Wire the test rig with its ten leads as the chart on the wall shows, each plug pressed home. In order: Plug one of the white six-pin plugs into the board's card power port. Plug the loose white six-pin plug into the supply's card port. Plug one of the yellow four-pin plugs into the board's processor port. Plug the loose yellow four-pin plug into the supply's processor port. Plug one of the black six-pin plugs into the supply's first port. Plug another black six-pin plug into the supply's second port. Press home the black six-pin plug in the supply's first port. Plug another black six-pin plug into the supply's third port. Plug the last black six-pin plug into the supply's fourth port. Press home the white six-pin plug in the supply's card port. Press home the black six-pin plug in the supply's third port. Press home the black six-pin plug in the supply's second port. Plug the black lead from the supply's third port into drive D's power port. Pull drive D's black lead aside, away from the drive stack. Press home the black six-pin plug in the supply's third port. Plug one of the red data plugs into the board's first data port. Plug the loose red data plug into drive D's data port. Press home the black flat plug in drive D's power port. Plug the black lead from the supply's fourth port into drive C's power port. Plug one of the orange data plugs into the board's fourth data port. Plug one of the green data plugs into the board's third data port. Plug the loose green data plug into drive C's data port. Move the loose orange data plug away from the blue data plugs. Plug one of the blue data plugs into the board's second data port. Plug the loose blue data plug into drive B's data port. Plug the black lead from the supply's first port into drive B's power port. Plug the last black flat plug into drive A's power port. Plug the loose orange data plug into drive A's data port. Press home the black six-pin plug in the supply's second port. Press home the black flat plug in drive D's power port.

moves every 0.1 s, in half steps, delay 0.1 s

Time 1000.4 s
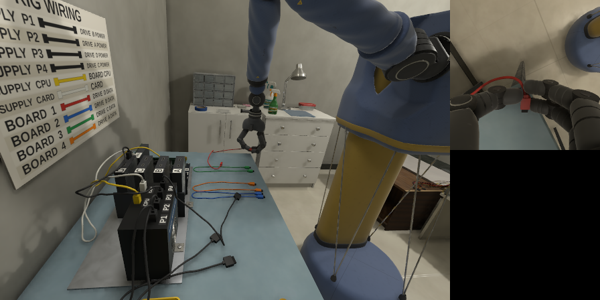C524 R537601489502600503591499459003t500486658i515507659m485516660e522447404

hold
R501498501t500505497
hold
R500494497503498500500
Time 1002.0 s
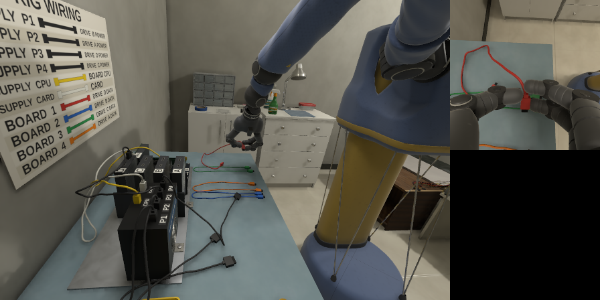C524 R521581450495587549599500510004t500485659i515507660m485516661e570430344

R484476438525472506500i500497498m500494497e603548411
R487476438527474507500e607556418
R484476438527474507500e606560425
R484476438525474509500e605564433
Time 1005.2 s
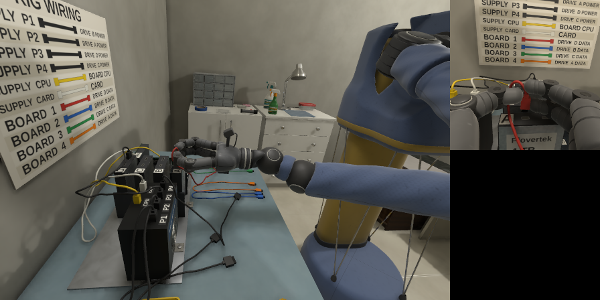C524 R467559379400498499499501600004t500485659i515508660m485516661e642543316

hold
hold
hold
hold
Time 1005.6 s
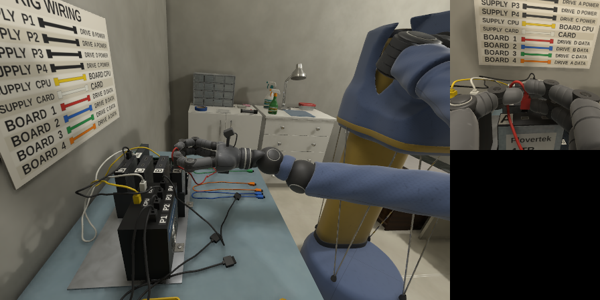C524 R467559379400498499499501600004t500485659i515508660m485516661e642543316

R503502503507496496500
R503508503511492492500
R503506503
hold
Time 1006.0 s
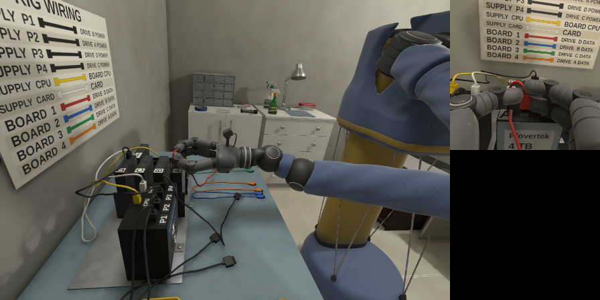C524 R467561379400501496496496600004t500485659i515508660m485516661e642544317

hold
hold
hold
hold
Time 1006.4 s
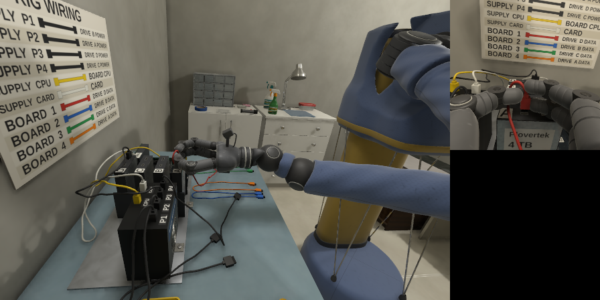C524 R467561379400502496496496600004t500485659i515508660m485516661e642544317

R501496504
hold
hold
hold
R501498501501500499500t500506497i500496498m500493497
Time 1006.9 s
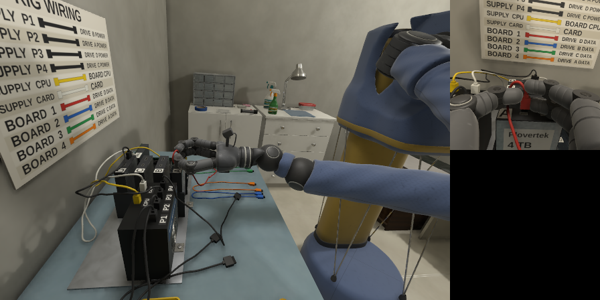C524 R467561379400502496496496600004t500485658i515508660m485516661e642544317

R501500501
R501502501
R501502501
R501500501
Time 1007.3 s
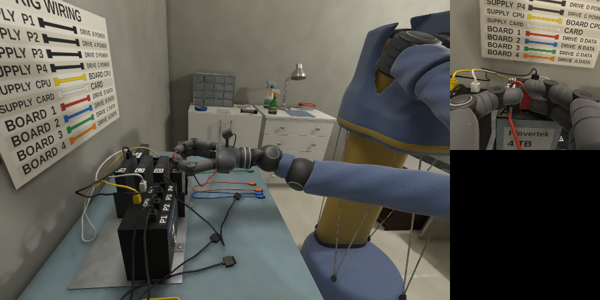C524 R467562379400502496495495600004t500485658i515508660m485516661e642544317

R503502503
R503502503e496500501
R501502501t500507496i500495497m500493496e494498500
Rt500508496i500494497m500491496e496500501
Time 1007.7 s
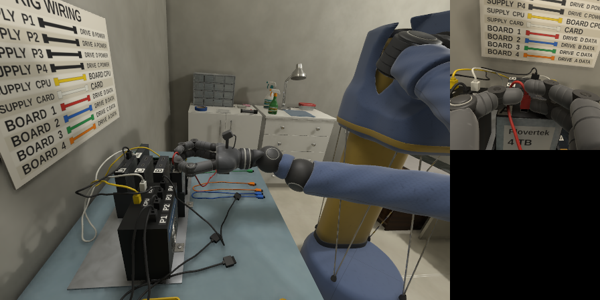C524 R467562379400502496495495600004t500485658i515508660m485516661e642545317

Rt500510495i500493496m500490495
Rt500511494i500492495
Rt500512493i500491495m500488494
R503500503501500501500t500512492i500491494m500487493
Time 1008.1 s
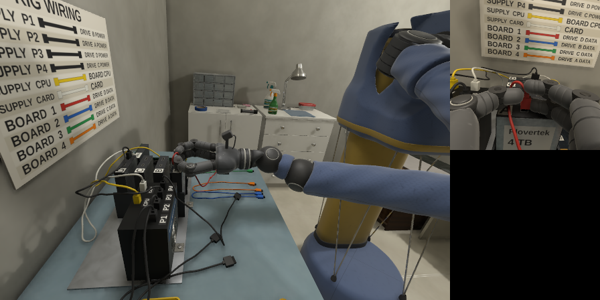C524 R467563379400502496496495600003t500487658i515507659m485516661e641545317

R503502500504500501500t500512493
R503504500508500500500i500491495
hold
R501504501
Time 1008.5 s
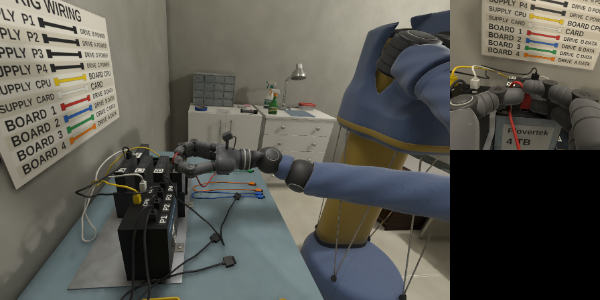C524 R467563379400502496496491599002t500487657i515506659m485516661e642546318

R501506501
hold
hold
R500504500t500514492i500490494m500486493
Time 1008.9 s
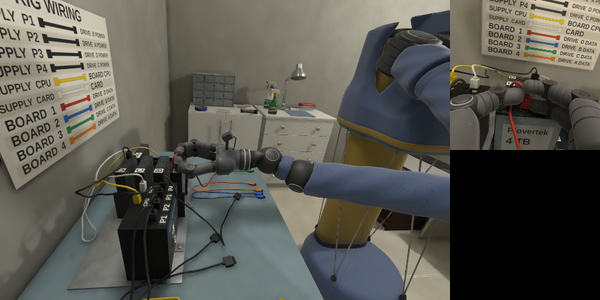C524 R467563379400502496496491599001t500487657i515506659m485516661e642546318

Rt500516490i500488493m500483491
R501506499t500517490
R501506499i500488493
R500506500t500516490m500482491
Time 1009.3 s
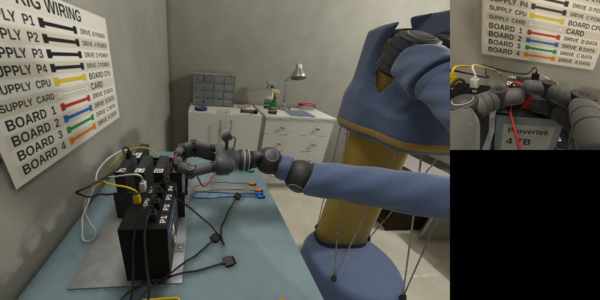C524 R467563379400502496496491599000t500488657i515505658m485516661e642546318

Ri500488493
R500508500
hold
hold
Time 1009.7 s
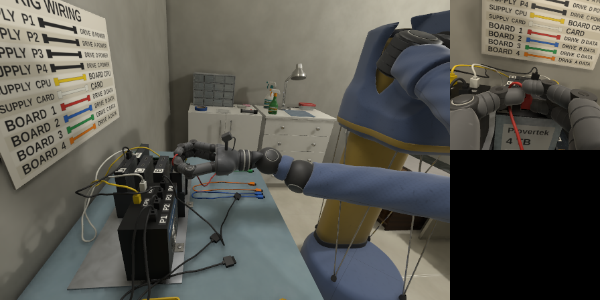C524 R466563379400502496496490599000t500489657i515505658m485516661e642546318

hold
hold
hold
hold
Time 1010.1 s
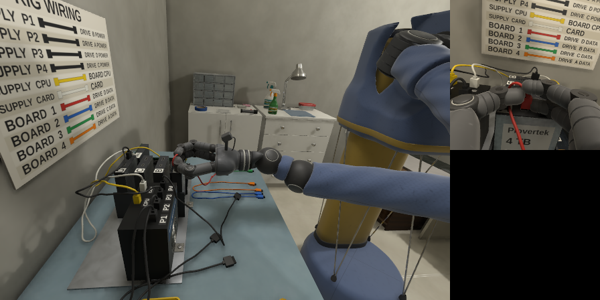C524 R466563379400502496496490599000t500489657i515505658m485516661e642546318

hold
hold
hold
R501504499t500513491i500492494m500485492
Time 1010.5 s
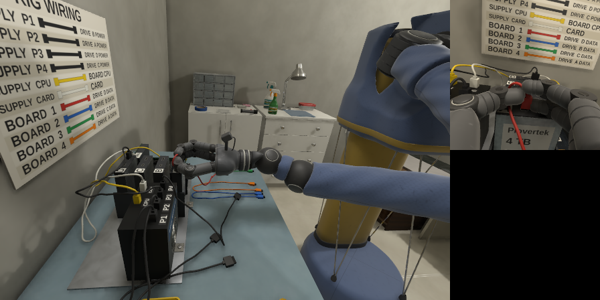C524 R466563379400502496496490599000t500489657i515505658m485516661e642546318

R501500499t500501497i500504498m500495496
Rt500489501i500516501m500505499
Rt500486502i500518502m500508500
Rt500485503i500517502m500509501
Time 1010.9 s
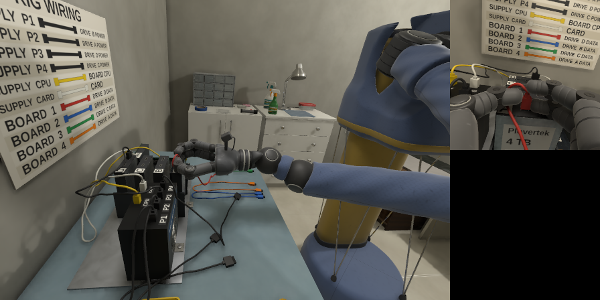C524 R466564378400502496496490599011t500483657i515514659m485519659e642546318

Rt500489502i500508501m500508501
Rt500493501m500506500
R503496503i500499500
R514494503t500499500e504498499
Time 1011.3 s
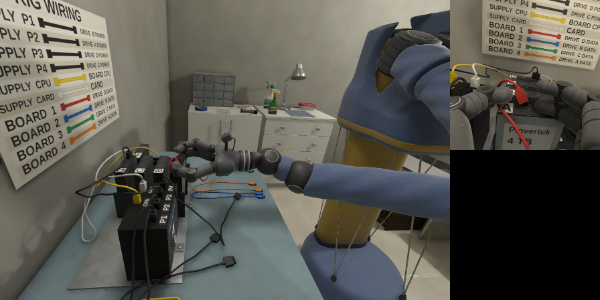C524 R466564378400502496496491599034t500470659i515526660m485527660e642546318

R525492503t500503500e516496496
R534484503t500504500m500498500e523492495
R538474505m500497500e527486493
R544460505t500502500m500497500e531476489
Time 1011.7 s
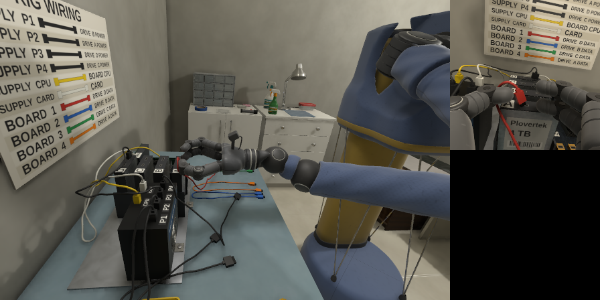C524 R472562378400502496495491599032t500472659i515525660m485528660e646545317

R545452503e533472488
R530466505e520480492
R511486503e506494497
Re497500500
